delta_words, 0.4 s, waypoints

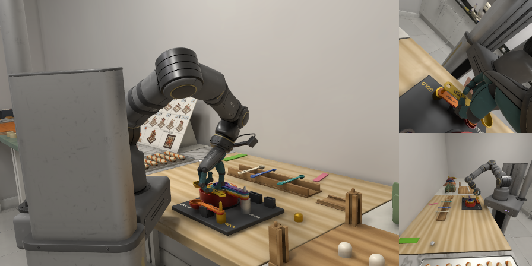R 13 357 1031, 3 100 -2, -82 1 -57, 5, tips 15 25 91, 16 48 92, 6 38 53. Base. Camera 444, -1 19 98, 100 6 0

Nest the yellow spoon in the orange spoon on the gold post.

R left 8 down 11 near 3 ccw 2 close 5t501506498i501495498m500500500 B500500500
